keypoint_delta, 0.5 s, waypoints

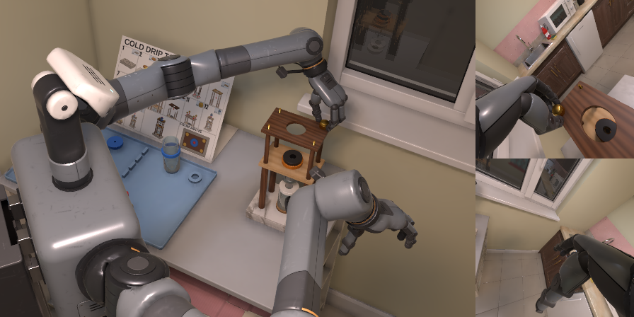R 286 978 734, 0 100 0, 92 0 40, 96, tips 17 -13 122, 29 106 123, 6 107 125, -18 107 121. L 267 1155 1252, 2 100 2, -75 0 66, 19, tips 17 -29 123, 25 -68 125, 6 -60 125, -13 -42 56. Base. Camera 2315, 2 72 69, 100 -3 0

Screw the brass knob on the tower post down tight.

R499500499500499500500499500 L499499499491500506507500492t500504500i500497499m500488499r500502508 B500500500
